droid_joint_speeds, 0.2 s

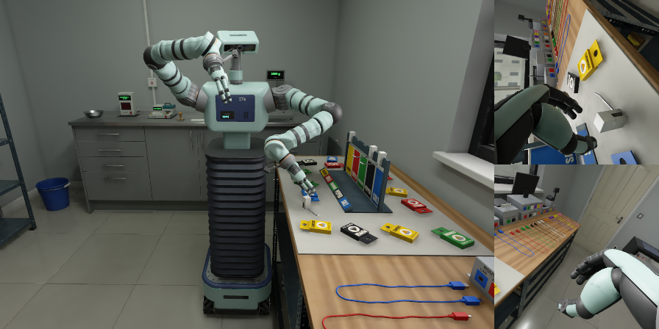R joints 123 45 -89 80 -104 70 -126, 565 12 431, 2 34 -94, 100 0 2, 34, tips 12 16 104, 18 63 105, 3 63 105. L joints 75 53 -87 103 88 -128 128, 484 294 84, -24 53 -82, -91 -41 0, 39, tips 12 -13 105, 18 -65 105, 4 -65 105. Torso joints 301. Base. Camera 1501 96 538, -94 -3 -33, -3 100 0

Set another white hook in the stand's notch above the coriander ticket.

[0.00, 0.00, 0.00, 0.00, 0.00, 0.00, 0.00, 0.57, 0.000, 0.000, 0.000, 0.000, 0.000, 0.000, 0.000, 0.000, 0.000, -0.02, -0.02, -0.01, -0.04, -0.01, 0.01, 0.01, 0.51, 0.000, 0.000, 0.000, 0.000, 0.000, 0.000, 0.000, 0.000, 0.000, 0.000, 0.000, 0.000, 0.00]
